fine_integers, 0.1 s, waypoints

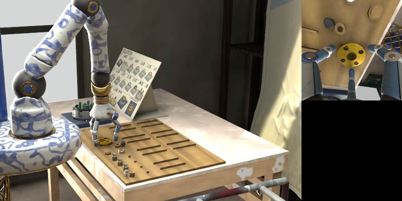R 318 151 32, 0 0 -100, -100 1 0, 90, tips 0 -53 147, 46 26 146, -46 26 147. Base. Camera 144 -1590 708, 20 94 -29, 98 -21 1
31816,15054,3153,22056,-22346,-65,8980,0,-5272,14695,4593,2618,14633,-4612,2636,14709,0,0,0

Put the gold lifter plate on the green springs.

31857,15089,2393,22114,-22204,1,8950,0,-5297,14695,4613,2623,14673,-4639,2664,14709,28,-7,-1
